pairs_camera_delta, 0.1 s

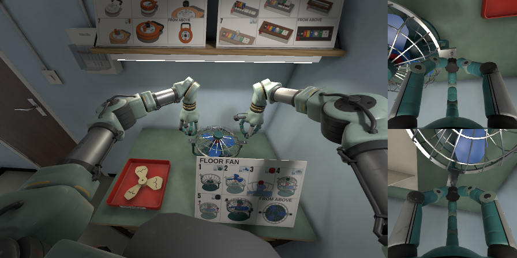R 281 27 674, 0 76 65, 33 -62 71, 21, tips 0 -18 146, 17 9 146, -16 9 146. L -21 15 685, -1 76 66, -93 23 -27, 20, tips 0 17 146, 16 -9 146, -16 -10 146. Base. Head 13 41. Camera 1541, 0 -75 -66

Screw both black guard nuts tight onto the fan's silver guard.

R: position x=+0 y=+0 z=-1 rotation rx=+0.0 ry=-0.1 rz=+0.0 grip=-15 thumb thumb_x=+0 thumb_y=+10 thumb_z=-4 index index_x=-12 index_y=-7 index_z=-6 middle middle_x=+12 middle_y=-7 middle_z=-7 | L: position x=+2 y=+2 z=+1 rotation rx=+0.1 ry=-1.9 rz=-2.3 grip=-15 thumb thumb_x=+0 thumb_y=-11 thumb_z=-5 index index_x=-14 index_y=+8 index_z=-7 middle middle_x=+14 middle_y=+8 middle_z=-7 | base forward=+0 left=+0 turn_left=+0.0 | head pan=-0.1 tilt=+0.0
